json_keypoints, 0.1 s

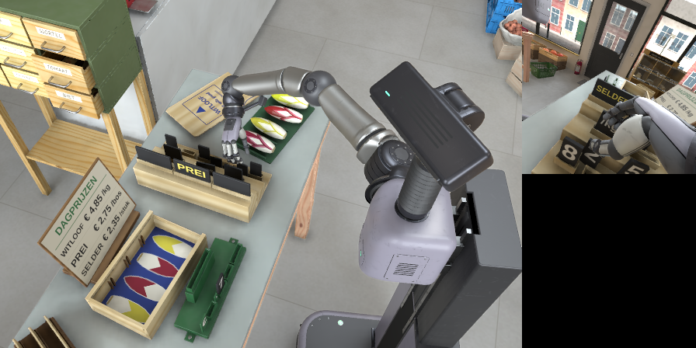R 445 -342 962, -38 31 -87, 34 92 18, 35, tips 13 15 104, 17 63 106, 3 63 105, -11 64 103. Base. Camera 294 584 2123, 6 -60 -80, -99 -11 0
{"arm": {"points": [489.9, -379.2, 1066.5, 435.5, -367.5, 956.6, 454.0, -316.3, 966.9], "thumb": [12.5, 15.0, 104.4], "index": [17.4, 63.1, 105.6], "middle": [3.4, 63.0, 105.2], "ring": [-10.6, 64.0, 102.6]}, "base": [0.0, 0.0, 0.000]}

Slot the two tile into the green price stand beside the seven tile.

{"arm": {"points": [491.4, -379.1, 1056.9, 438.3, -361.1, 948.5, 454.4, -320.1, 956.6], "thumb": [12.5, 19.9, 104.4], "index": [17.4, 57.3, 105.6], "middle": [3.4, 58.1, 105.2], "ring": [-10.6, 58.2, 102.6]}, "base": [-0.2, -0.1, 0.000]}
